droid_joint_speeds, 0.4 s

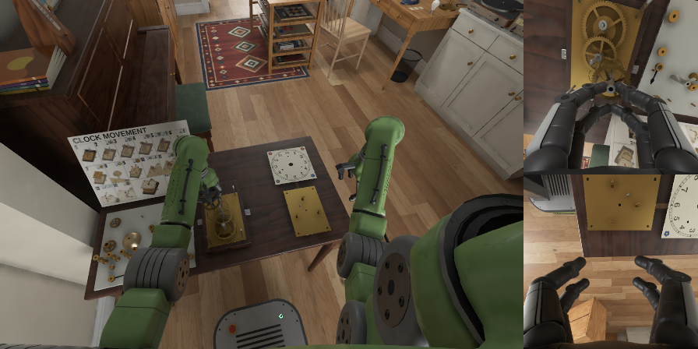R joints 30 -14 63 65 64 -152 34, 432 -399 208, 0 0 -100, 100 0 0, 69, tips 18 -43 147, 18 42 147, -18 42 147, -18 -42 146. L joints -14 -1 60 40 42 -121 -23, 535 84 146, 0 0 -100, -19 98 0, 6, tips 19 11 146, 18 -11 146, -18 -5 145, -18 6 145. Torso joints 807. Base. Camera 104 -17 862, 55 -12 -82, -21 -98 0

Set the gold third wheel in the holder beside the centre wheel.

[0.00, 0.00, 0.00, 0.00, 0.00, 0.00, 0.00, 0.45, 0.000, 0.000, 0.000, 0.000, 0.000, 0.000, 0.000, 0.000, 0.000, 0.000, 0.000, 0.000, 0.00, 0.04, -0.16, 0.00, -0.10, 0.18, -0.10, 1.00, 0.000, 0.000, 0.000, 0.000, 0.000, 0.000, 0.000, 0.000, 0.000, 0.000, 0.000, 0.000, 0.000, 0.000, 0.000, 0.000]
